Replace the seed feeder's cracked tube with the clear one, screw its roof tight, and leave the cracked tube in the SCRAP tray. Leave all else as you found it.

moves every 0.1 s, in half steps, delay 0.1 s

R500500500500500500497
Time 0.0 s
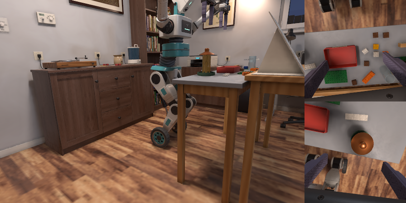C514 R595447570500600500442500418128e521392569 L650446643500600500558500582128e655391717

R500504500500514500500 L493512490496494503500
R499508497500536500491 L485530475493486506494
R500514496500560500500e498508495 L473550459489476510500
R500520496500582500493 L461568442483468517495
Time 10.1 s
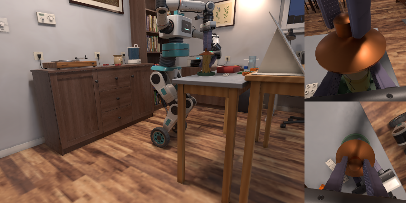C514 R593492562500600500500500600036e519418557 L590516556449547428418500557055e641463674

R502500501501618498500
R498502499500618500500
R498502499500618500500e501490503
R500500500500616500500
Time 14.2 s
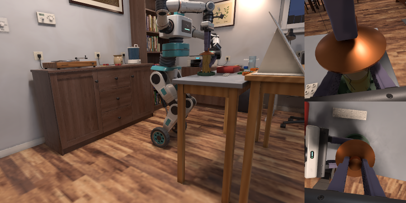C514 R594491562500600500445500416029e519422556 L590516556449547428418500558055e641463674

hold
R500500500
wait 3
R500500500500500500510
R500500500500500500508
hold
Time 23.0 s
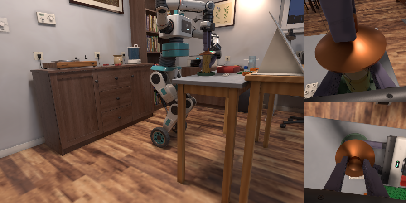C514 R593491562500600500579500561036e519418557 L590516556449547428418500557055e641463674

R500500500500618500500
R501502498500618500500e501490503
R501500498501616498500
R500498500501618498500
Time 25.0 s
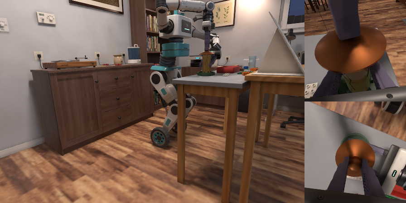C514 R593491562500600500522500598029e519419556 L590516556449547428418500557055e641463674

R500498500497382501500
R500498500498384499500
R500498500500384500500e500502500
R500498500497382501500
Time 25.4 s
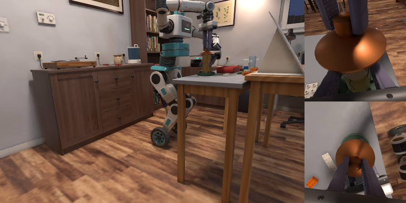C514 R594491562500600501438500579029e519420556 L590516556449547428418500558055e641463674

R500498500497382501500
R500498500500382500500
R500498500500382500500e498502499
R499496502500382500500
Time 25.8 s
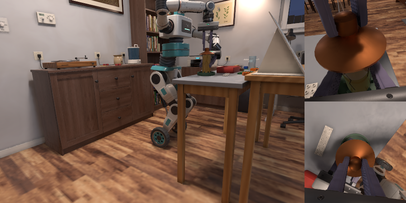C514 R594491562500600500400500500029e519421556 L590516556449547428418500558055e641463674

R499496502500384500500
R499496502500384500500e500502500
R500500500499388502500
R500500500499426502500
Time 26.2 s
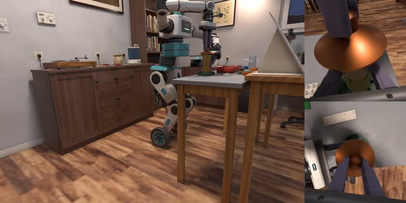C514 R594490562500600500436500423029e519422556 L590516556449547428418500557055e641463674

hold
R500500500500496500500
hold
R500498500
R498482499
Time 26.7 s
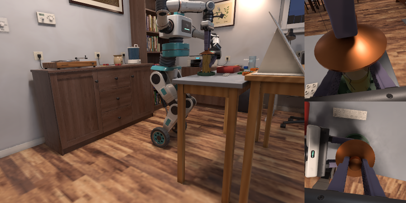C514 R594490562500600500445500416029e519422556 L590516556449547428418500557055e641463674

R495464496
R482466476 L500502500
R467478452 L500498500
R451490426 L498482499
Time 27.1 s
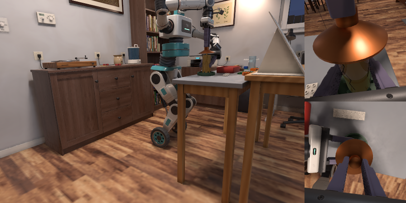C514 R591484559500600500445500416030e515422556 L590516556449547428418500558055e641463674

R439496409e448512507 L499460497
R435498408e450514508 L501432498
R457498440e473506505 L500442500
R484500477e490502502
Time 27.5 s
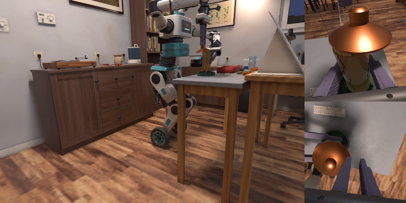C514 R578483540500600501445501416019e505425558 L590506556450547428418500557055e644453674

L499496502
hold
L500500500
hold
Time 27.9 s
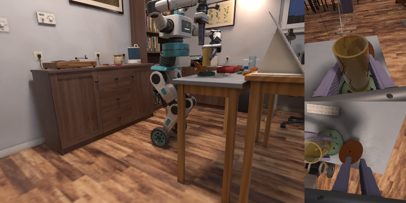C514 R577483539500600500445500416019e505425558 L589505556449547428418500558055e645453674

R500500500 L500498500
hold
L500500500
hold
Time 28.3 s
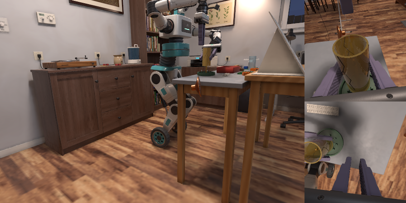C514 R577483539500600500445500416019e505425558 L589505556449547428418500558055e645453674

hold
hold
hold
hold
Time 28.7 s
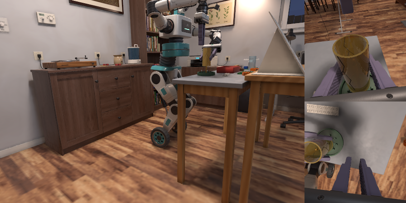C514 R577483539500600500445500416019e505425558 L589505556449547428418500558055e644453674

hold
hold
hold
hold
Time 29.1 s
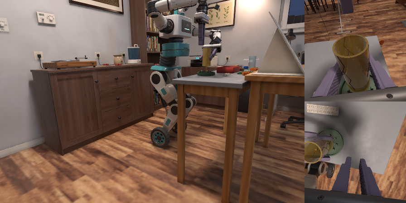C514 R577483539500600500445500416019e505425558 L589505556449547428418500558055e644453674

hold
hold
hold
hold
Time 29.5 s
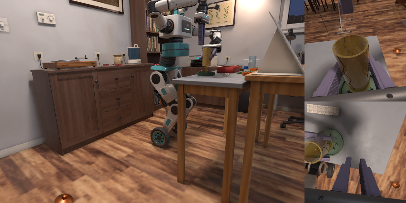C514 R577483539500600500445500416019e505425558 L589505556449547428418500558055e644453674

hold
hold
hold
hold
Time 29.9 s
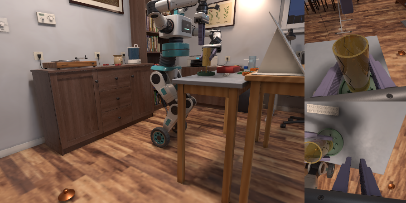C514 R577483539500600500445500416019e505425558 L589505556449547428418500558055e644453674

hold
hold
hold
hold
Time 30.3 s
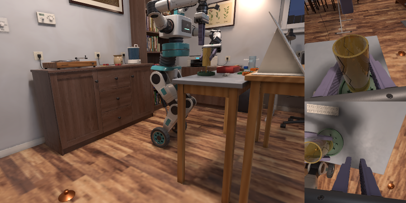C514 R577483539500600500445500416019e505425558 L589505556449547428418500558055e644453674

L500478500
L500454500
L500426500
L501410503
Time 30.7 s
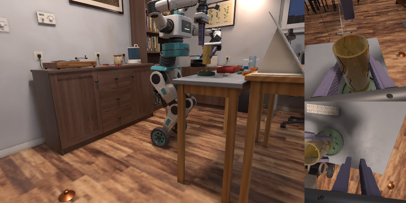C514 R577483539500600500445500416019e505425558 L589498556449547428418500557055e646445674

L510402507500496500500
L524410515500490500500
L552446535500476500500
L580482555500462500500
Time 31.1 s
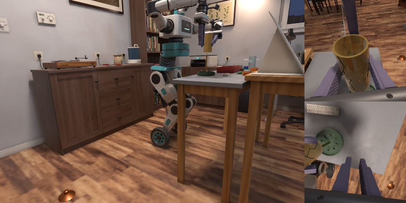C514 R577483539500600500445500416019e505425558 L593478558454547425415500552055e650422678

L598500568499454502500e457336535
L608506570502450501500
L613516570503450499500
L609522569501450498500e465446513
